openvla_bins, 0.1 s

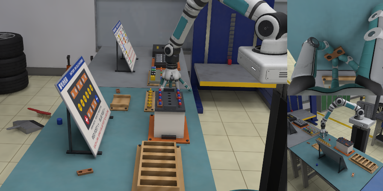R 151 -11 2033, -1 94 34, -55 -29 78, 20, tips 0 -20 131, 110 -36 131, 10 14 132, -10 14 131, -111 -36 131. Base. Camera 684, 1 -94 -34

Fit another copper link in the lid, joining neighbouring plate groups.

128 128 128 128 128 128 9 128 128 128 126 129 130 128 128 128 129 128 128 129 128 129 128 128 128
